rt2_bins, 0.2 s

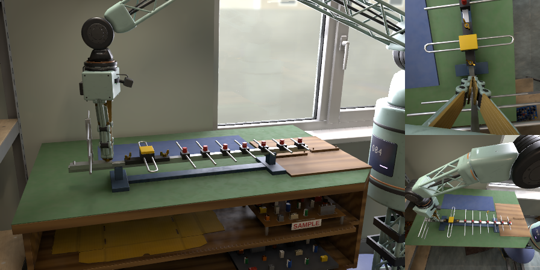R 1048 -57 908, 0 0 -100, 22 98 0, 3. Base. Camera 1041 1078 1293, -23 -93 -29, -97 24 0

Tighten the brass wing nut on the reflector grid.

0 128 128 128 128 128 128 255 128 128 128
